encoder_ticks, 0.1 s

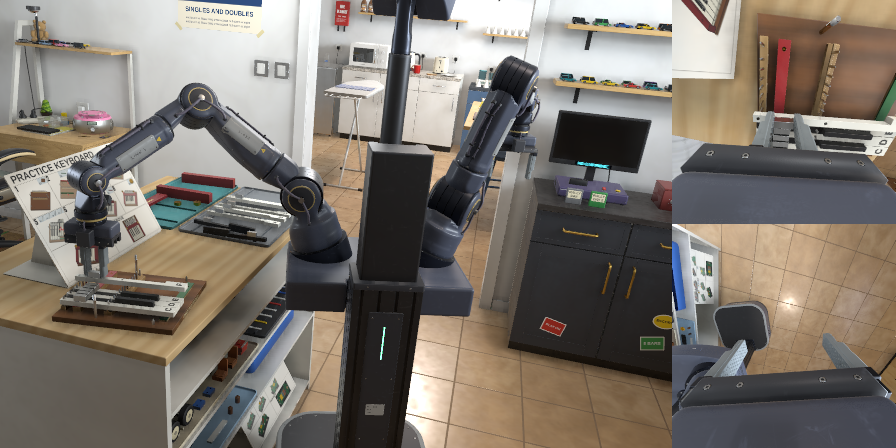R joints 32 -9 2 104 -18 75 -27, 286 -425 1108, 0 0 -100, 0 -100 0, 110. L joints 88 33 -43 76 37 64 -143, -129 674 930, 1 0 -100, -14 -99 0, 27. Torso joints 537. Base. Camera -1364 231 1544, 93 -8 -35, -6 -100 8
2411,1949,2071,3231,1848,2904,1743,110,3048,2427,1562,2913,2467,2780,423,27,537,0,0,2048

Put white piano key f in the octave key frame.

2411,1949,2071,3231,1848,2904,1743,110,3050,2434,1565,2913,2470,2774,422,0,537,0,0,2048
